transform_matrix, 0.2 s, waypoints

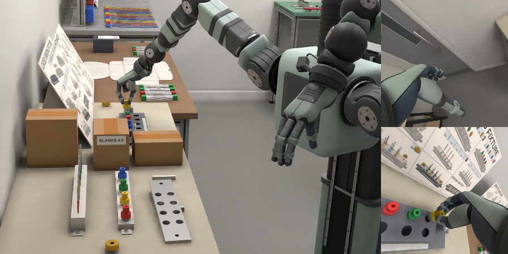R 261 -731 80, 0 0 -100, 63 -77 0, 7, tips 12 29 105, 21 49 105, 5 49 105, -9 36 48. L 470 380 330, 0 0 -100, -97 -23 0, 81, tips 13 10 103, 18 -89 104, 3 -89 105, -11 -90 102. Base. Camera 1155 1148 718, -49 -80 -33, -86 51 4
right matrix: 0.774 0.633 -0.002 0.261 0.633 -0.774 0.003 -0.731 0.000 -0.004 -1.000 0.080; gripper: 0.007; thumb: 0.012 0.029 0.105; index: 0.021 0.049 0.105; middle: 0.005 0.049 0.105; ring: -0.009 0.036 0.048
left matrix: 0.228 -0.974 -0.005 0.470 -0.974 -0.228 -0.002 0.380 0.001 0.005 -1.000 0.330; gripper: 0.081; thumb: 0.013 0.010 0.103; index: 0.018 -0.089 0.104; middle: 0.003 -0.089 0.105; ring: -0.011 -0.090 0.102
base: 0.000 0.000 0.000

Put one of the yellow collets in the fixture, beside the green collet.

right matrix: 0.774 0.633 -0.002 0.259 0.633 -0.774 0.004 -0.729 0.001 -0.004 -1.000 0.072; gripper: 0.000; thumb: 0.013 0.038 0.102; index: 0.019 0.044 0.104; middle: 0.005 0.046 0.104
left matrix: 0.228 -0.974 -0.005 0.470 -0.974 -0.228 -0.003 0.380 0.002 0.005 -1.000 0.330
